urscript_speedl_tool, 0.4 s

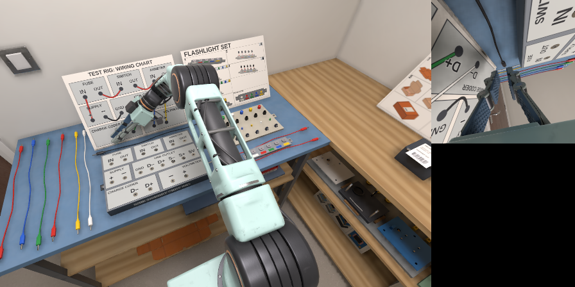R -397 616 580, -73 61 -31, 39 0 -92, 18. Base. Camera 683, 0 75 66, 100 0 0

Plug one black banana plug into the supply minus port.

speedl(in_tool([-0.007, -0.001, 0.027, -0.01, 0.00, 0.00]), a=5)
rq_move(222)
set_base([0.000, 0.000, 0.000])
